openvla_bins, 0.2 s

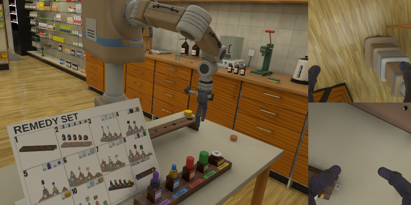R 201 81 1091, -7 94 33, 43 -27 86, 61, tips 0 -39 146, 0 38 146. L -54 -467 1720, -7 94 33, 47 32 -82, 126, tips 0 75 146, 0 -74 147. Base. Camera 547, 6 -94 -33

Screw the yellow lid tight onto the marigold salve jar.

128 129 131 128 120 125 123 128 128 128 128 128 128 128 128 128 128 128 128 255 128 128 128 128 128 128 128 128 128
